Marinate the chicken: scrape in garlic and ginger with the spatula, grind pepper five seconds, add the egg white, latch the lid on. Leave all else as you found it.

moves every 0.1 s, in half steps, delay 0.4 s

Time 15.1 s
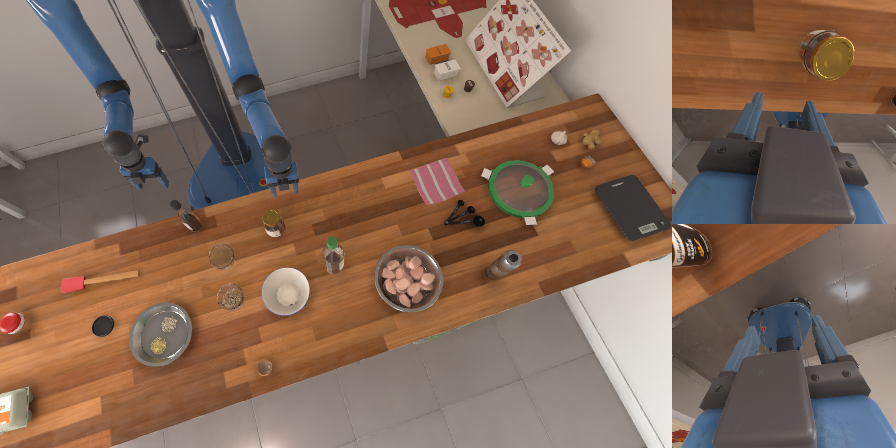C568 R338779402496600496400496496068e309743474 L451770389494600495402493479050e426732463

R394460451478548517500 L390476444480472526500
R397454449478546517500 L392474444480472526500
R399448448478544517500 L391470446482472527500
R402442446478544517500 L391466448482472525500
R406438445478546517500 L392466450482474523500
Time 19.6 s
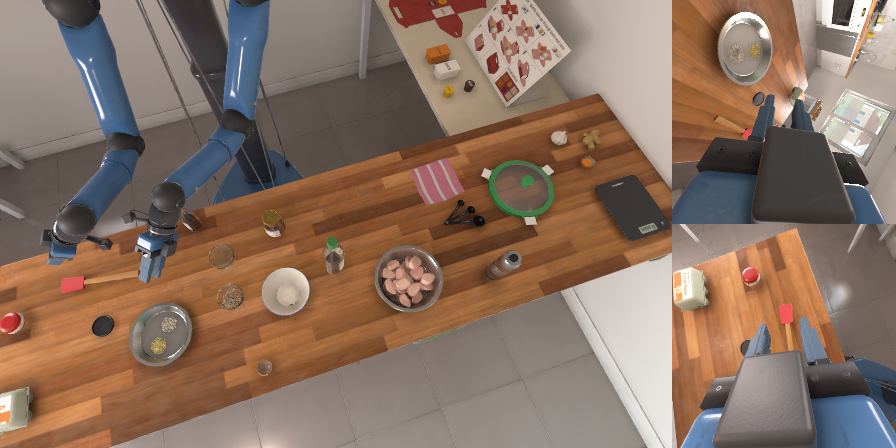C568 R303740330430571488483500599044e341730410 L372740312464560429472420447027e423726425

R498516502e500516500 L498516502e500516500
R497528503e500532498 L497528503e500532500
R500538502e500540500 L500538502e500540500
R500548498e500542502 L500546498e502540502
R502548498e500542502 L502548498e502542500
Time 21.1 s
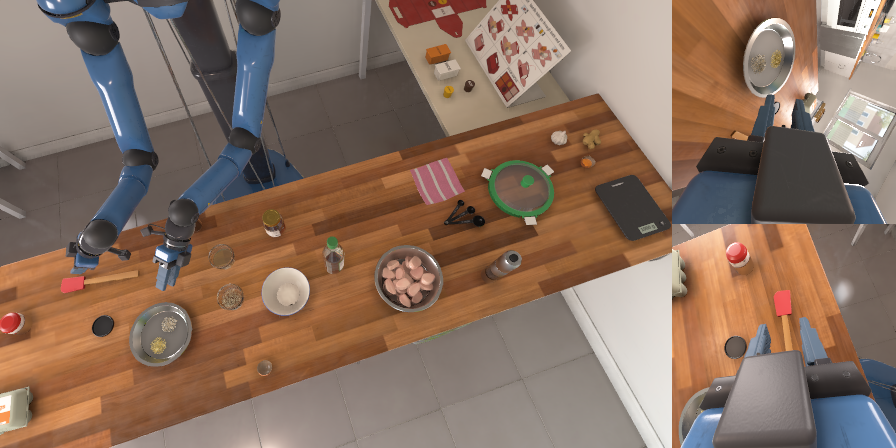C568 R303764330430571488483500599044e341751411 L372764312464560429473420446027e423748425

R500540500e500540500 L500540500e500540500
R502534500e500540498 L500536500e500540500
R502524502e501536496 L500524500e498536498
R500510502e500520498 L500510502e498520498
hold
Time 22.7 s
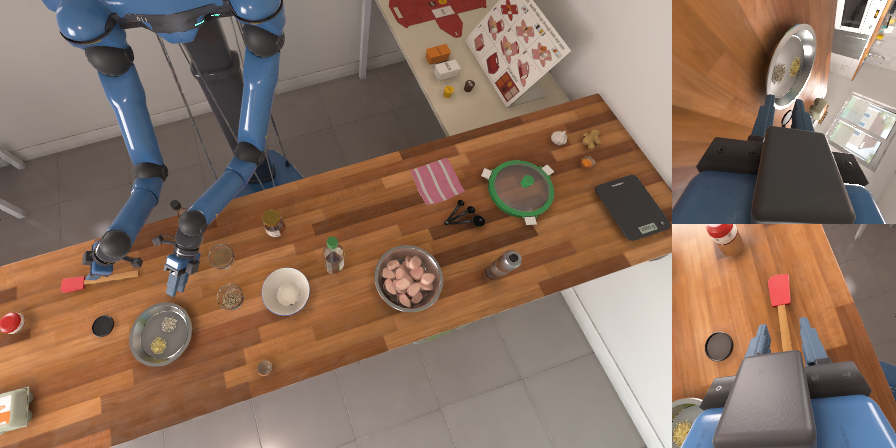C568 R303782329430571488483500599044e341770410 L372781311464560429473420447027e423765424

R492536498 L486536470
R496518501 L487528476
R500504502498500500460 L491518486500500500473
R502500500500500500460 L495508493
R500502500500500500460 L499502496
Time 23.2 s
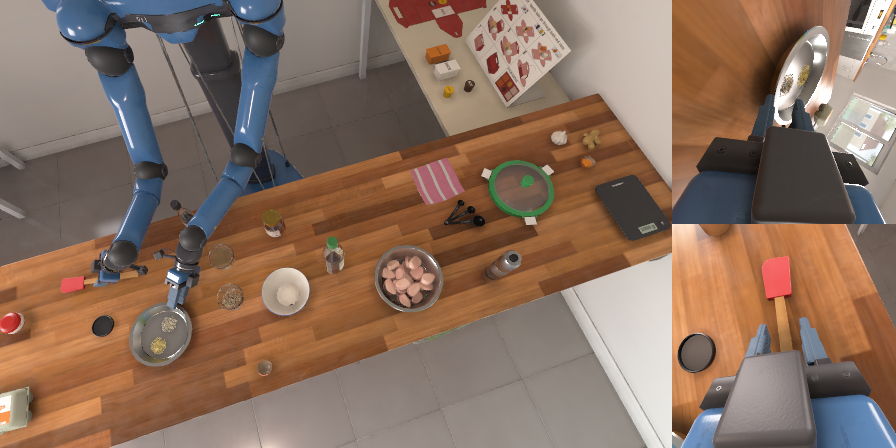C568 R300797328430570489483499599044e339771413 L368793303464560429473420446027e421760419

L498502498
R500502502
R500502500500500500470 L498502500
hold
L500500500
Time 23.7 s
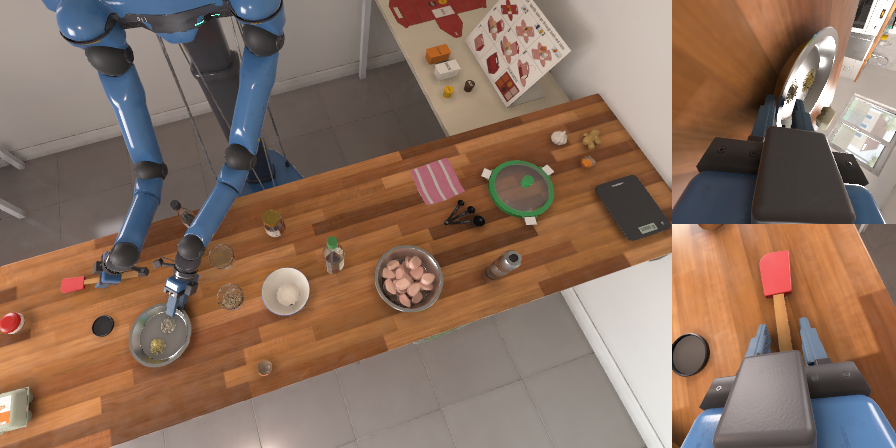C568 R299800327430570488483500599044e339772413 L366797299464560429473420446025e419755414

hold
hold
hold
R500490500 L500486500
R500476500500498500500 L504468499
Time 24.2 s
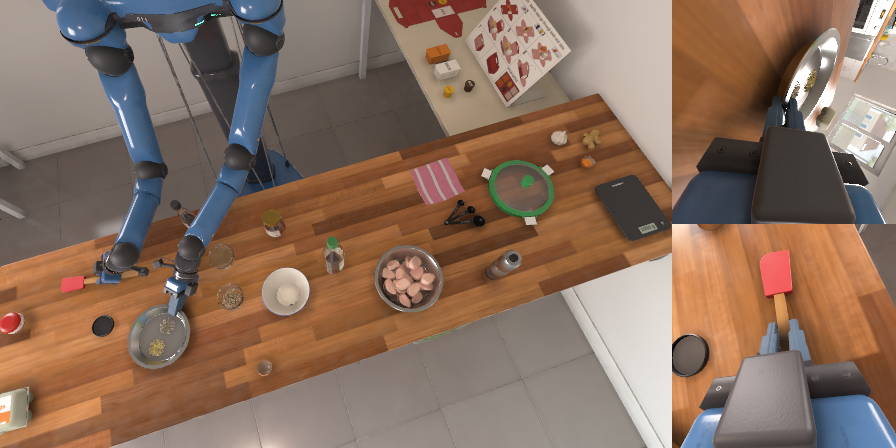C568 R299800328430570488484500599017e339772413 L366798299464560429473420446009e418755414

R504452499500494500500 L519446498500502502500
R514430503502488502500 L537428500500506502500
R532412505503472507500 L564422500498512502500
R548406507504458509500 L587426497496514501500
R559408510506452512500 L597430496498514502500
R565412513508450512500 L597430496498514502500
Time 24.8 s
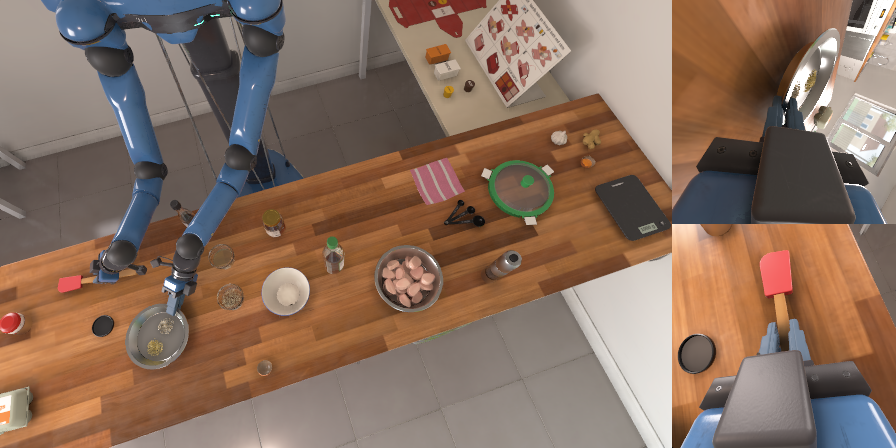C568 R299795327431571487481500598017e339771413 L368791299464561429472420446009e420756414

R573420515508450512500 L597432496497516503500
R579428512506450512500 L599434498497514503500
R588436512506450510500 L601436499498512502500
R596444510506450510500 L601436499498512502500
R603454505506452510500 L603436499498512502500
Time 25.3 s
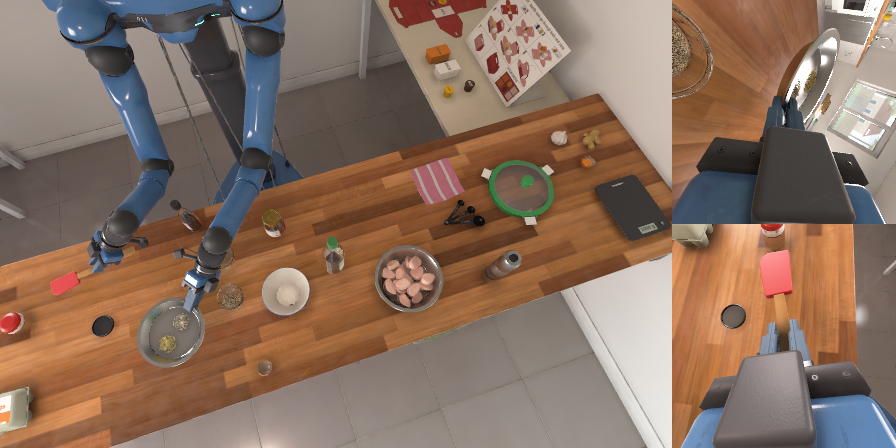C568 R313770330435566463445493583017e343774418 L391771298454559434467419451009e432758413

R608462502504454509500 L603438499498512502500
R612470497504456509500 L602438501498510502500
R613478491505460507500 L602438503498508502500
R614484487505462507500 L600438502500506500500
R610488484503466507500 L600436502500504500500
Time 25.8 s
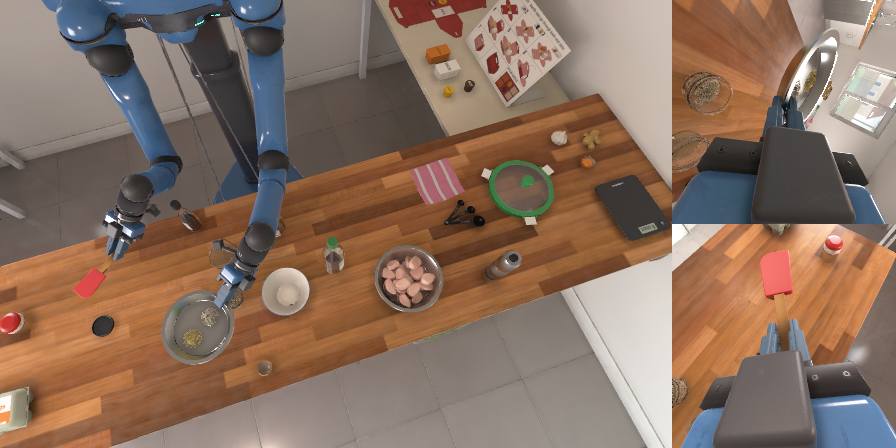C568 R338753333452563439414482548017e351774420 L418754298445557439462418457009e448753406

R598492484503472505500 L592440503498504500500
R581494486503476503500 L577448503
R558496489502482502500 L553462502
R532498493500490500500 L529476500500500502500
R513498499500496500500 L510488502
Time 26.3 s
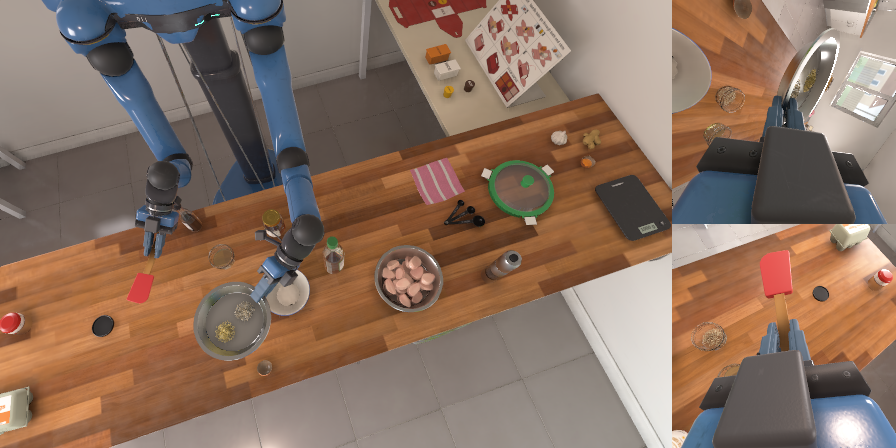C568 R370747330473563427404473512017e361771418 L447736298440557443459418461009e464740400

R502498500
L500498500
hold
hold
hold
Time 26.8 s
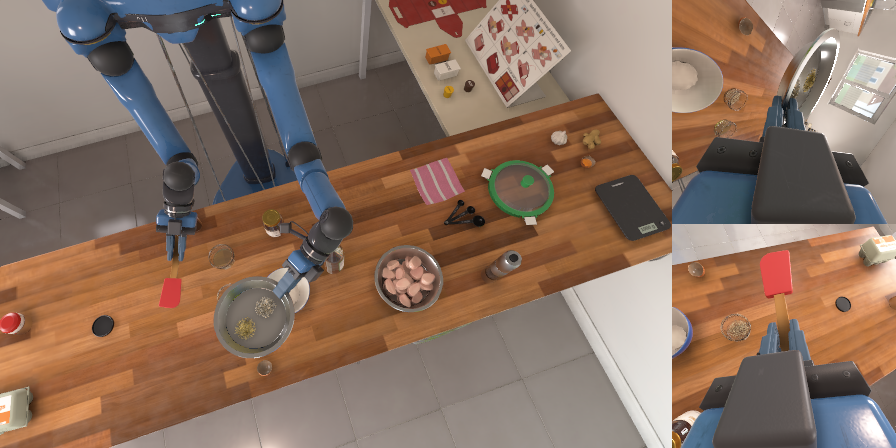C568 R384747327482564425404471498017e366768417 L460728299439556444459417462009e472732398

hold
R498498502 L497498503
hold
R498498502 L498498502
hold
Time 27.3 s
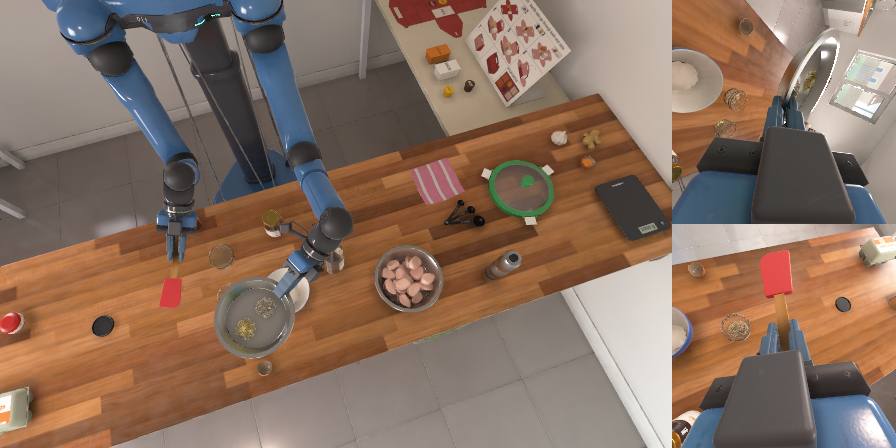C568 R384747327482564425404471498017e366768417 L460728299439556444459417462009e472732398

R500500502
hold
B500502501
B499509504
B499520508
B499530511
B499539515
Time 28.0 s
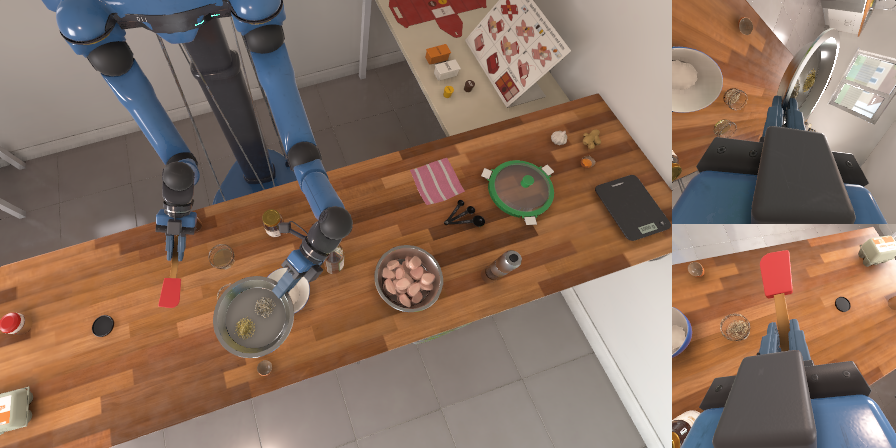C568 R384747327482564425404471498017e366769417 L460728299439556444459417462009e472732398

B498546518
B497551520
B497553521
B497554522
B497553522
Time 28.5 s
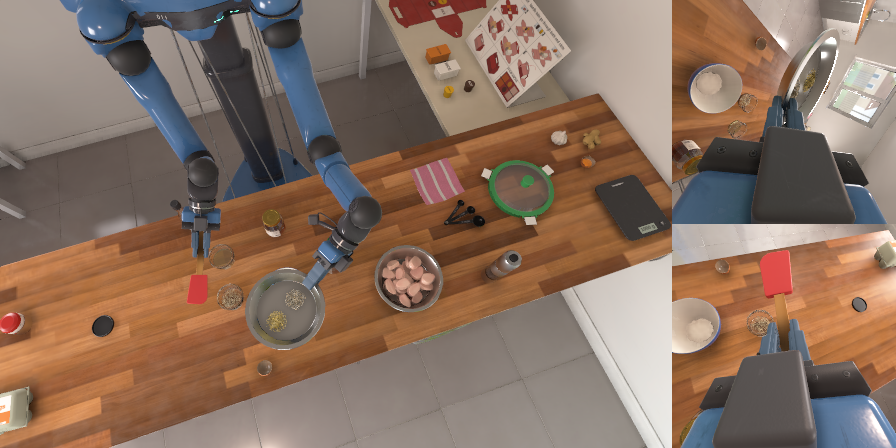C568 R405747330485564425404471494017e381769418 L482728305442556442460417460009e488732404

B497551520
B498546518
B498540516
B499531513
B499521509
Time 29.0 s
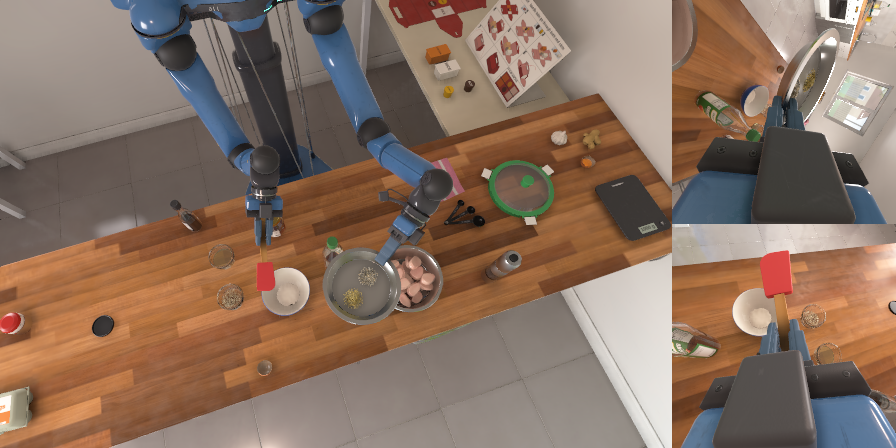C568 R448747339491564423405471486017e416768424 L527728320447556437464417457009e523732419

B499511505
hold
hold
hold
hold
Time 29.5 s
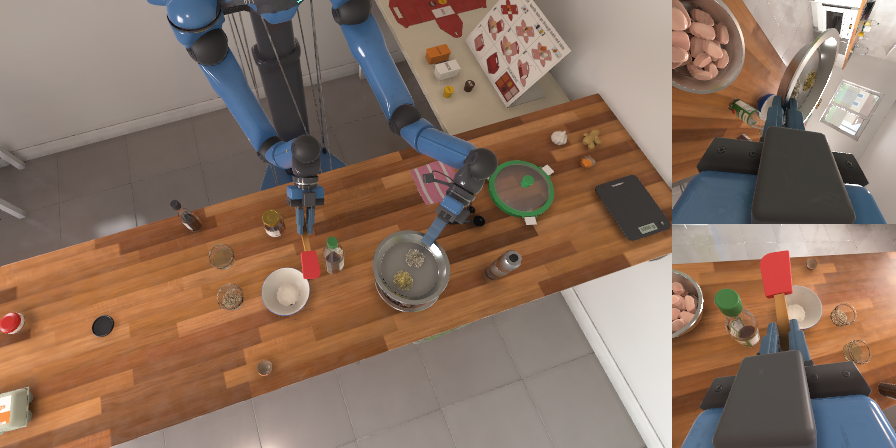C568 R474746346495564423406470482017e439768430 L554728331449556434467417455009e547732430

hold
hold
hold
hold
hold
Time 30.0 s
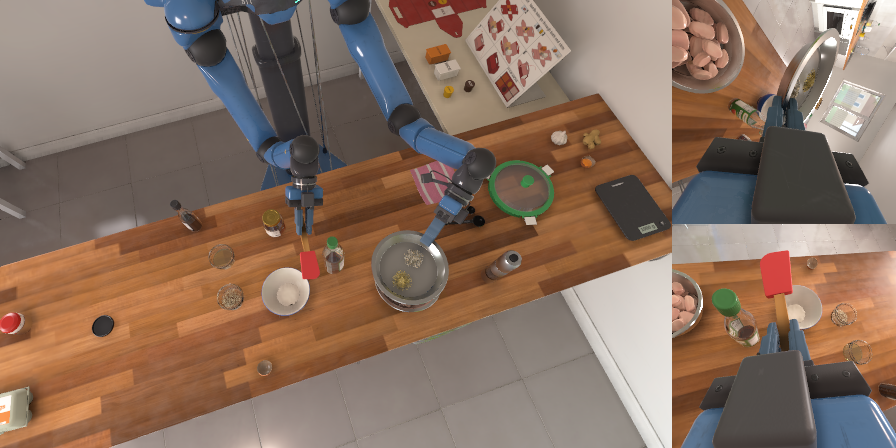C568 R472747345495564423406471482017e440769430 L552728331450556434466417455009e547732431

R505488498500498500500 L503502499495500496500
R518476494500496500500 L509510499491502492500
R535458489501492503500 L517520496484504487500
R554444486501488503500 L525528493476506479500
R578442496501482503500 L530536491469508470500
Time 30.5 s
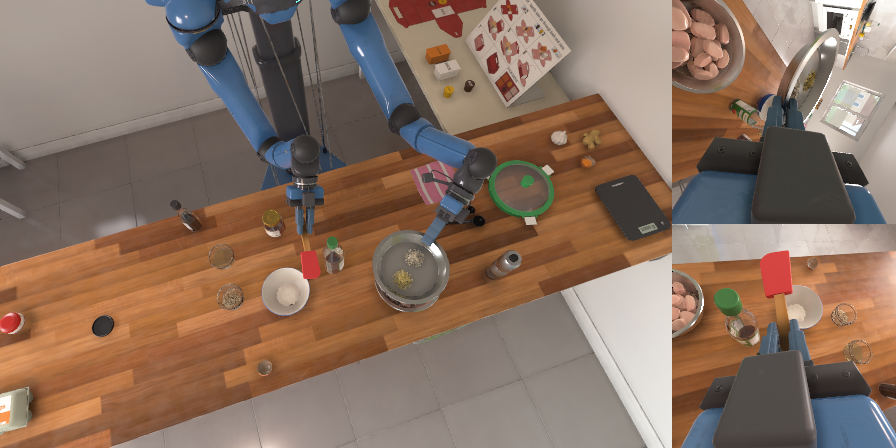C568 R473746346495564423406471481017e440769430 L553728331450556434466417455009e548732431

R598452509500474504500 L534540491465510465500
R610474523501470507500 L537544490464510463500
R615498531501468507500 L537544490462508462500
R613518531502468505500 L534544491461510464500
R612528528502468505500 L533544490462510462500
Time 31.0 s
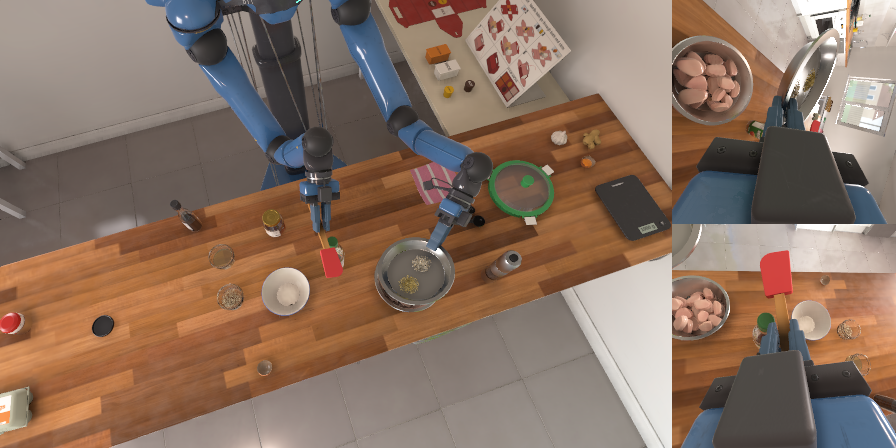C568 R488734343503565424410469470017e449759424 L559736329457551425446419476009e547739434

R611536519502466505500 L533542488462508462500
R610538508502468505500 L533542490464508463500
R593536490501474503500 L529536493468508469500
R574534475501482503500 L524530495474508474500
R553530462 L517518496482504481500
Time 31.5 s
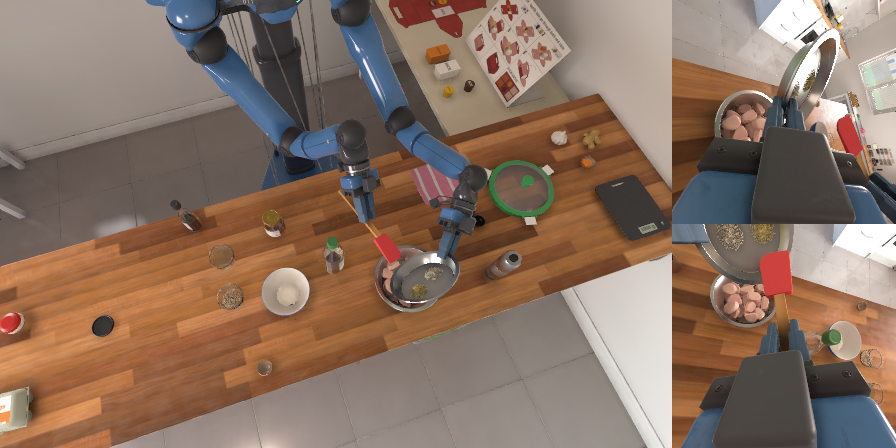C568 R520737351521567429426464444017e460752427 L569749326466535413419442508009e547748441

R538522457 L507510499489502489500
R524516464499498497500
R515510476 L497498501498500499500
R507506488 L497496501498500499500
hold
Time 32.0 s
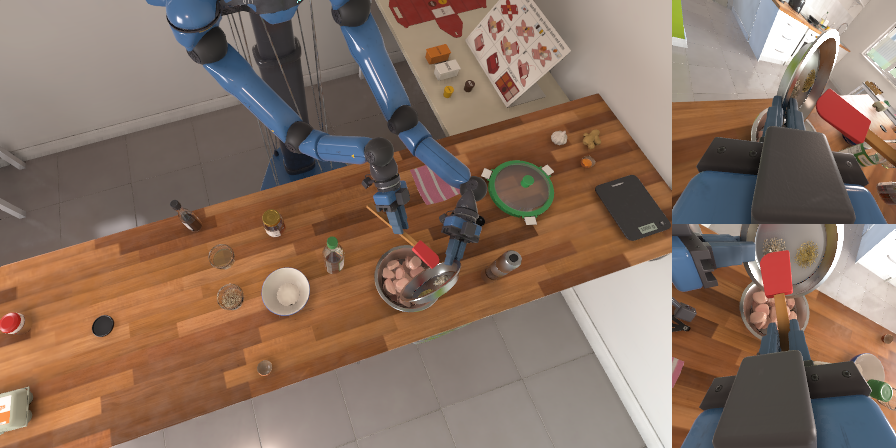C568 R542746345530569434438462432017e467744425 L576757324467522408409467525009e549748443

hold
R497498501
hold
hold
L500498500
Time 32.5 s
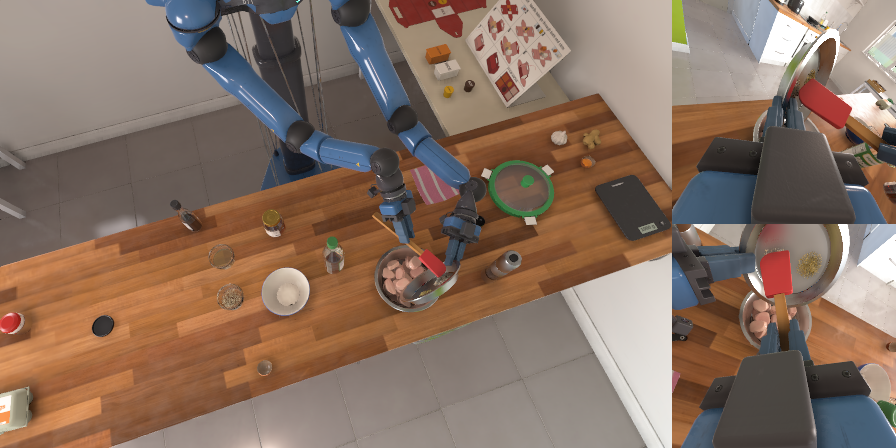C568 R545748341531569434438463431017e468740422 L576757324467521408408469525009e549749443

R500498500
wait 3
R513504486 L502498501500498500500
R523508471 L503498499498494499500
R519506476
R510504487
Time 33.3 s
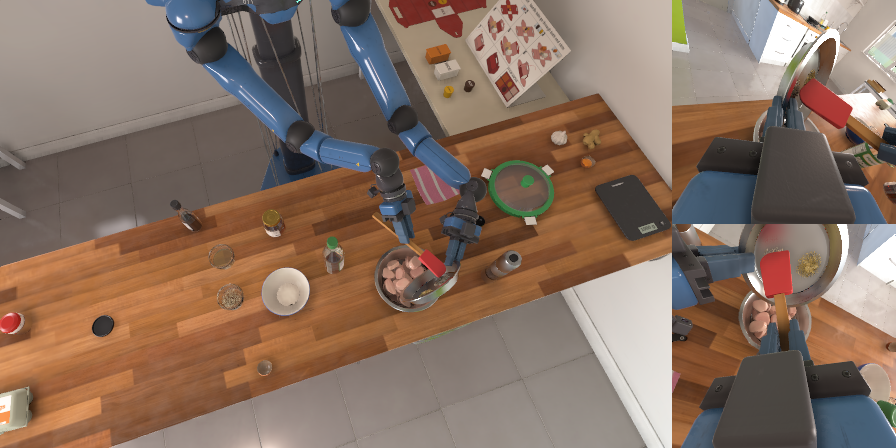C568 R545748340531569434438463431017e468740422 L576757323467521408408469525009e549748443

R505502493 L497498501500500500500
R501502498
R496504500
R489512500500500500500
R485522500502502501500 L499496502
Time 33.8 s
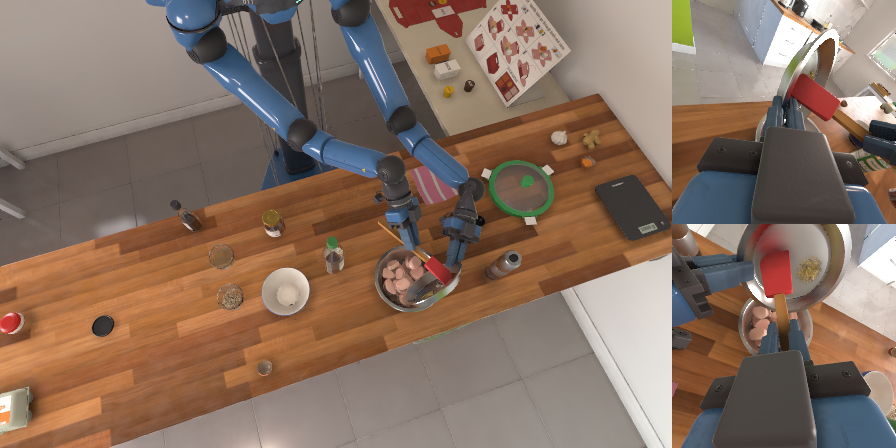C568 R549750336531569435438463431017e470734420 L577758323471521407407470522009e548749443

R482528501501502503500
R480528502501502503500
R479532504504502500500
R482534507517510486500
R486536512529518469500
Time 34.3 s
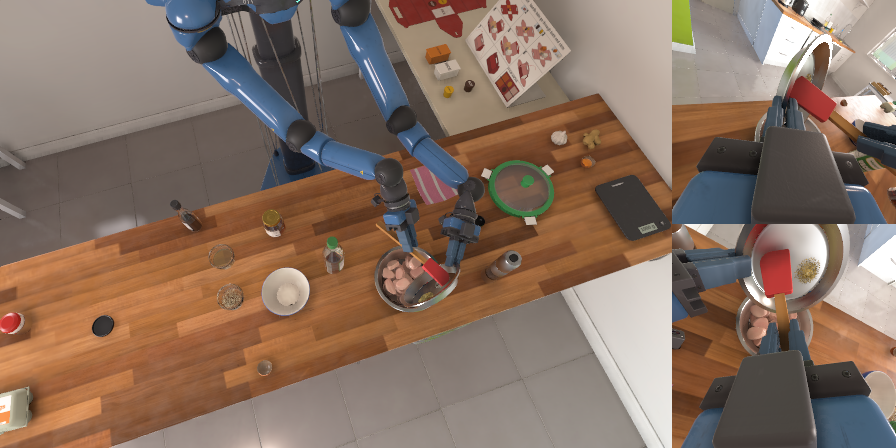C568 R548753335531569434437463431017e469736420 L576757323470522407407470522009e548749443

R490532513530520465500
R491528511529518467500
R494522508525514472500
R492516508518510479500
R485500511507504494500
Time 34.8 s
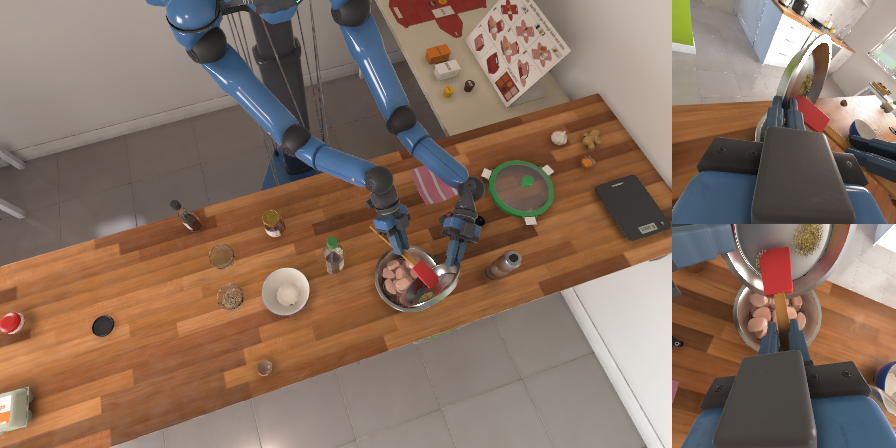C568 R543762337534573441429479433017e464743420 L576757323471522407407470522009e548749443

R476478510495496507500
R475460502495498502500
R479450493501504492500
R487442479505506487500
R492440468507508483500
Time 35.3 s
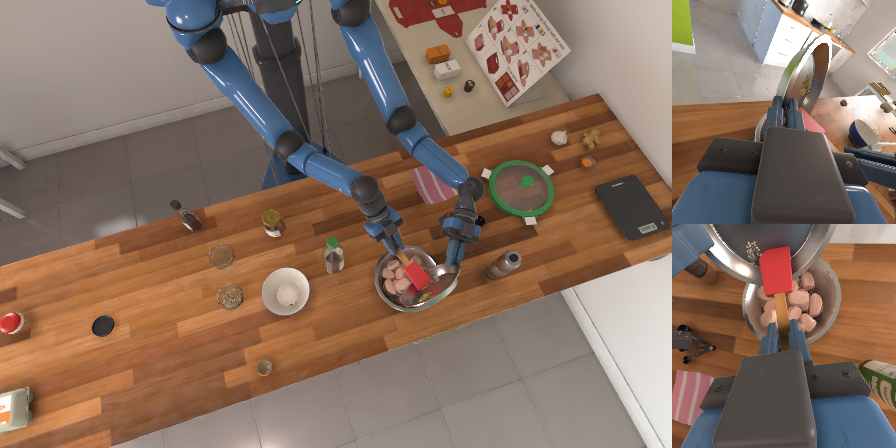C568 R540767339544575450420507440017e458749420 L576757323470521407407470523009e548749443

R498450464507508483500
R504462465505506487500
R510478467503504493500
R516494472502502496500
R515502480
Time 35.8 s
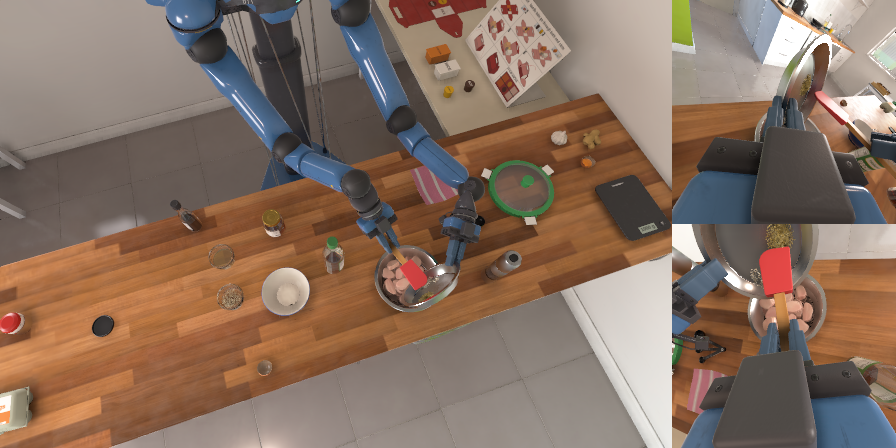C568 R535754336547572450419513443017e457746416 L576757323470521407407470523009e548749443

R509502489
R502502496
R499502502
R496506505
R495512507
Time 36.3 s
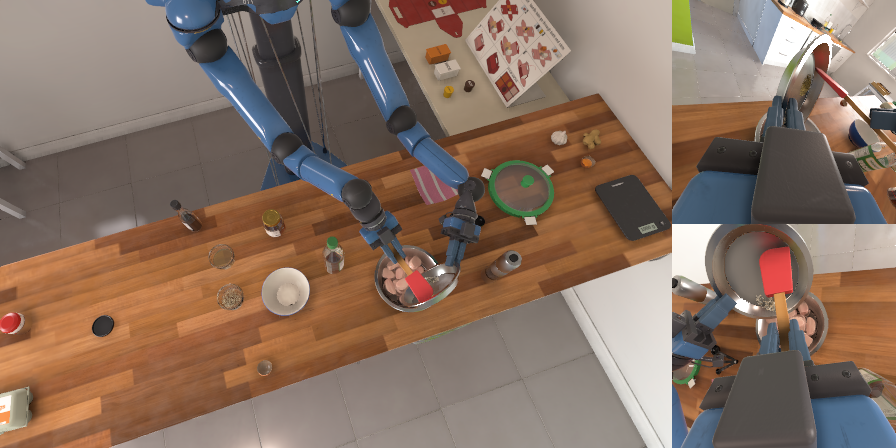C568 R538749327550571451418521447017e459738410 L576757323470521407407470522009e548749443

R494518508502498501500
R493522510
R496526514502500501500
R501526518502500501500
R504526521500498504500
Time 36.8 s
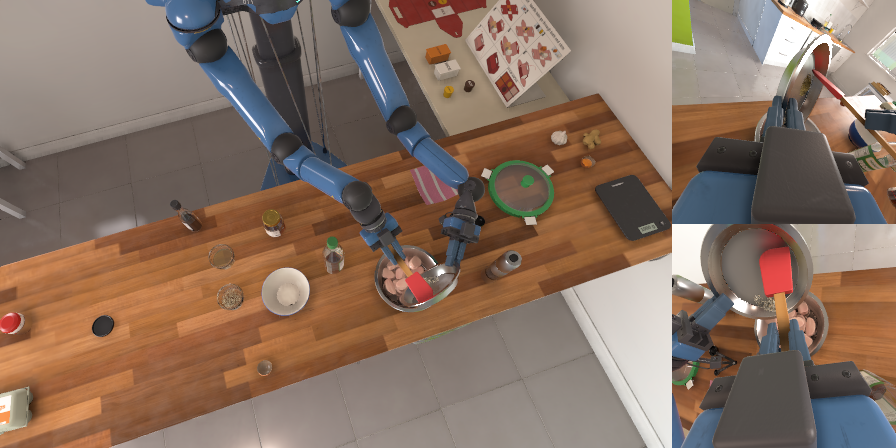C568 R538751327550571450418521447017e458739411 L576757323470521407407470523009e548749443

R505528524499498506500
R503526523498496506500 L498496504496500498500
R500524522497494507500 L495496507493500495500
R498520519497494507500 L492494509489500491500
R498514519495496507500 L489490511483500488500
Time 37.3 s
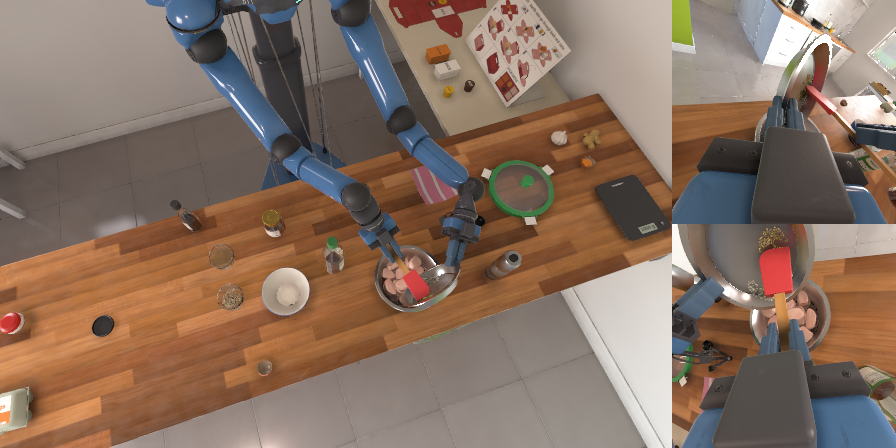C568 R538759331549573452418520446017e457744414 L576757323470522407407470522009e548749443

R497512518496496505500 L487490516479500487500
R497508516498494506500 L485490520477500484500
R498508514 L484490522474502480500
R500508515500496500500 L482492523472502479500
R499508517500496500500 L481494524471502481500
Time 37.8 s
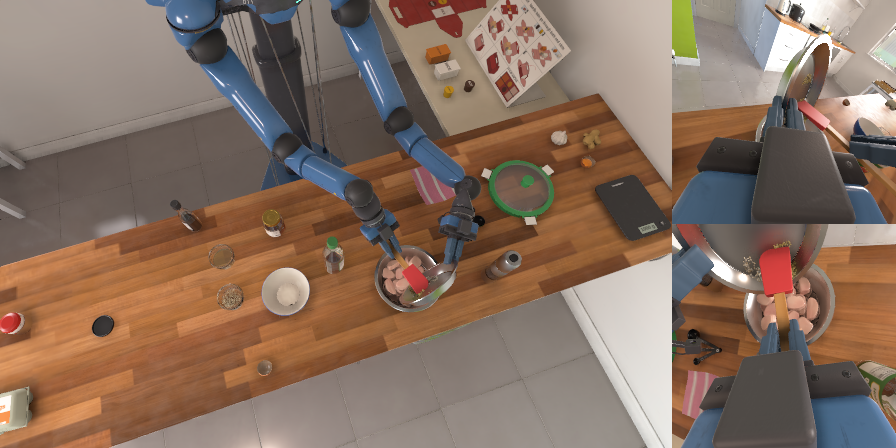C568 R538765337547574452420513442017e457748418 L575756325472516405406478524009e546753446

R496504516500496500500 L480496526472502479500
R496504516500496500500 L481496524472502479500
R494504515500496500500 L482498523473500482500
R494506515500496500500 L485502520477500484500
R492508514 L486502518478500484500
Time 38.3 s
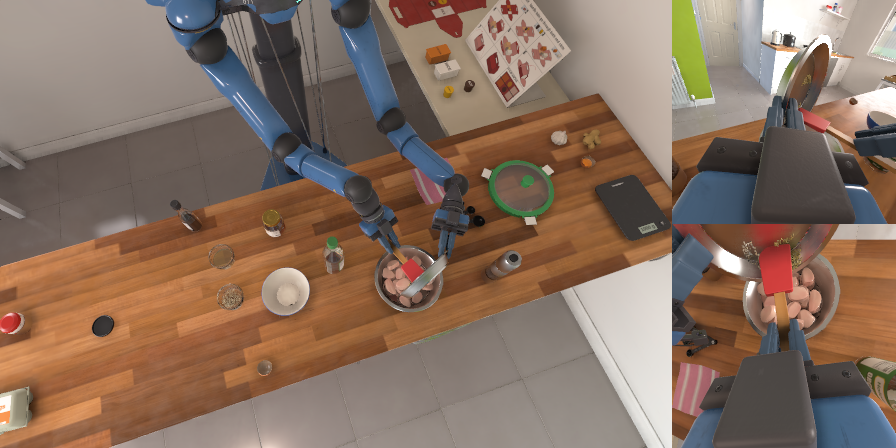C568 R538768341547575453422510439017e456751420 L571755330473498404404503527009e541762453

R490510513500498500500 L490502513483500488500
R490510513 L492502509489500491500
R491514511 L495500507493500495500
R493512512
R492514514
